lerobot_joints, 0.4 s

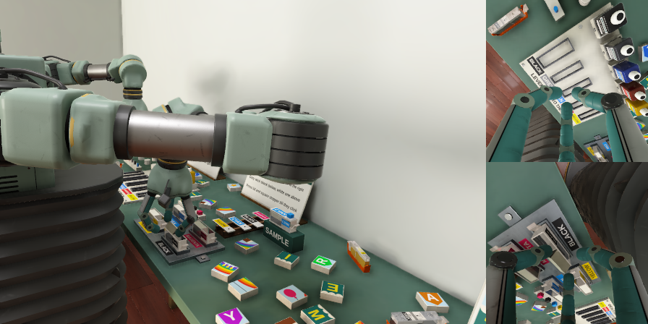R joints 87 36 -93 141 -126 94 137, 314 -87 52, 0 18 -98, -50 85 16, 45, tips 0 -32 144, 21 12 143, -29 20 147. L joints 101 73 -93 117 -123 117 5, 396 383 129, 0 0 -100, 100 -2 0, 17, tips 0 16 147, 14 -8 147, -14 -9 146. Torso joints 266. Base. Camera 42 -746 390, 56 79 -26, 82 -56 5
{"right_j1.pos": 87.1, "right_j2.pos": 35.9, "right_j3.pos": -93.0, "right_j4.pos": 140.7, "right_j5.pos": -126.2, "right_j6.pos": 94.1, "right_j7.pos": 136.9, "right_grip.pos": 32, "right_thumb_x.pos": 0.0, "right_thumb_y.pos": -32.2, "right_thumb_z.pos": 144.5, "right_index_x.pos": 20.5, "right_index_y.pos": 11.9, "right_index_z.pos": 142.9, "right_middle_x.pos": -29.1, "right_middle_y.pos": 20.0, "right_middle_z.pos": 146.7, "left_j1.pos": 101.2, "left_j2.pos": 72.7, "left_j3.pos": -92.5, "left_j4.pos": 117.5, "left_j5.pos": -122.9, "left_j6.pos": 117.4, "left_j7.pos": 4.7, "left_grip.pos": 12, "left_thumb_x.pos": 0.0, "left_thumb_y.pos": 16.5, "left_thumb_z.pos": 146.7, "left_index_x.pos": 14.5, "left_index_y.pos": -8.3, "left_index_z.pos": 146.7, "left_middle_x.pos": -13.9, "left_middle_y.pos": -8.5, "left_middle_z.pos": 146.4, "t1.pos": 266.2, "forward.pos": 0.0, "left.pos": 0.0, "turn_left.pos": 0.0}

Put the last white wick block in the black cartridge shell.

{"right_j1.pos": 92.1, "right_j2.pos": 28.0, "right_j3.pos": -97.2, "right_j4.pos": 137.9, "right_j5.pos": -124.7, "right_j6.pos": 100.1, "right_j7.pos": 139.0, "right_grip.pos": 37, "right_thumb_x.pos": 0.0, "right_thumb_y.pos": -34.0, "right_thumb_z.pos": 146.1, "right_index_x.pos": 29.6, "right_index_y.pos": 17.0, "right_index_z.pos": 146.4, "right_middle_x.pos": -30.4, "right_middle_y.pos": 19.2, "right_middle_z.pos": 146.8, "left_j1.pos": 101.2, "left_j2.pos": 72.7, "left_j3.pos": -92.5, "left_j4.pos": 117.6, "left_j5.pos": -122.9, "left_j6.pos": 117.5, "left_j7.pos": 4.7, "left_grip.pos": 12, "left_thumb_x.pos": 0.0, "left_thumb_y.pos": 16.2, "left_thumb_z.pos": 146.6, "left_index_x.pos": 14.2, "left_index_y.pos": -8.6, "left_index_z.pos": 146.4, "left_middle_x.pos": -13.8, "left_middle_y.pos": -8.6, "left_middle_z.pos": 146.4, "t1.pos": 265.9, "forward.pos": 0.0, "left.pos": -0.1, "turn_left.pos": 0.0}
